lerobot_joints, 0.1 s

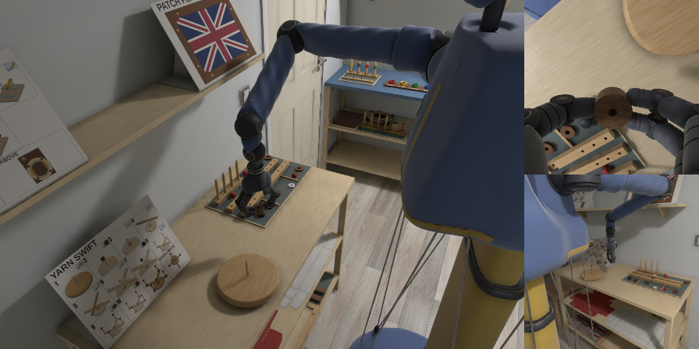R joints 90 24 -115 109 -67 -8 133, 645 -56 163, -1 -1 -100, 76 65 -1, 31, tips 0 -28 158, 15 25 160, -15 26 160. Torso joints 934. Base. Camera 282 994 1112, 25 -78 -58, -96 -28 -4
{"j1.pos": 89.5, "j2.pos": 24.5, "j3.pos": -115.0, "j4.pos": 109.1, "j5.pos": -66.8, "j6.pos": -8.4, "j7.pos": 132.7, "grip.pos": 20, "thumb_x.pos": 0.0, "thumb_y.pos": -27.5, "thumb_z.pos": 157.9, "index_x.pos": 15.2, "index_y.pos": 25.1, "index_z.pos": 160.0, "middle_x.pos": -15.2, "middle_y.pos": 26.0, "middle_z.pos": 160.1, "t1.pos": 934.0, "forward.pos": 0.0, "left.pos": 0.0, "turn_left.pos": 0.0}

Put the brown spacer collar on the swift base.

{"j1.pos": 88.7, "j2.pos": 18.6, "j3.pos": -113.2, "j4.pos": 107.2, "j5.pos": -68.0, "j6.pos": -7.9, "j7.pos": 137.0, "grip.pos": 11, "thumb_x.pos": 0.0, "thumb_y.pos": -19.6, "thumb_z.pos": 154.9, "index_x.pos": 15.2, "index_y.pos": 17.2, "index_z.pos": 156.9, "middle_x.pos": -15.2, "middle_y.pos": 18.1, "middle_z.pos": 157.1, "t1.pos": 935.8, "forward.pos": 0.0, "left.pos": 0.0, "turn_left.pos": 0.0}
